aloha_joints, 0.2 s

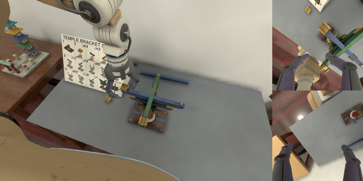R joints 135 39 -114 111 -84 34 95, 353 -294 422, 0 0 -100, 49 87 0, 126, tips 0 -74 146, 0 74 147. L joints 112 28 -108 120 -70 16 -40, 321 179 296, -5 -6 -100, 74 -67 1, 42, tips 0 30 146, 0 -29 147. Torso joints 602. Base. Head 23 54. Camera 84 27 701, 53 23 -82, 39 -92 0
[1.955, 0.480, -1.880, 2.088, -1.226, 0.271, -0.705, 0.33, 0.000, 0.030, 0.146, 0.000, -0.029, 0.147, 2.361, 0.676, -1.993, 1.929, -1.470, 0.590, 1.664, 1.00, 0.000, -0.074, 0.146, 0.000, 0.074, 0.147, 0.602, 0.000, 0.000, 0.000, 0.398, 0.951]

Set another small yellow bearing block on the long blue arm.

[1.933, 0.592, -1.897, 2.062, -1.237, 0.251, -0.581, 0.33, 0.000, 0.030, 0.146, 0.000, -0.029, 0.147, 2.361, 0.675, -1.993, 1.928, -1.470, 0.590, 1.664, 1.00, 0.000, -0.074, 0.146, 0.000, 0.074, 0.147, 0.602, 0.000, 0.000, 0.000, 0.398, 0.951]
